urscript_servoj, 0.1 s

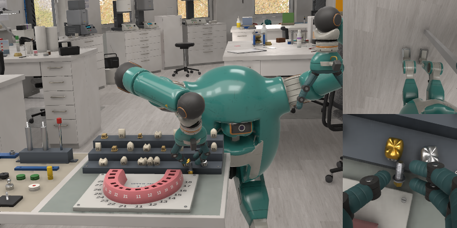R joints 141 59 -110 77 141 -106 -56, 478 -190 55, -59 0 -81, -9 99 7, 21, tips 0 -19 145, 12 18 146, -12 18 146. L joints 140 70 -67 89 -66 115 -32, 499 199 208, 0 0 -100, 0 -100 0, 126, tips 0 75 145, 12 -74 147, -12 -74 147. Torso joints 315. Base. Camera 1867 -270 510, -97 2 -22, 3 100 -4
servoj([2.4660, 1.0281, -1.9161, 1.3397, 2.4549, -1.8538, -0.9760]) # right
rq_move(213) # right
set_thumb([0.000, -0.019, 0.145]) # right
set_index([0.012, 0.018, 0.146]) # right
set_middle([-0.012, 0.018, 0.146]) # right
servoj([2.4408, 1.2164, -1.1700, 1.5579, -1.1556, 2.0125, -0.5566]) # left
rq_move(0) # left
set_thumb([0.000, 0.075, 0.145]) # left
set_index([0.012, -0.074, 0.147]) # left
set_middle([-0.012, -0.074, 0.147]) # left
set_torso([0.315])
set_base([0.000, 0.000, 0.0000])

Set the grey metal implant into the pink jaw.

servoj([2.4425, 1.0368, -1.9125, 1.3752, 2.4407, -1.8173, -0.9675]) # right
rq_move(212) # right
set_index([0.012, 0.018, 0.147]) # right
set_middle([-0.012, 0.018, 0.147]) # right
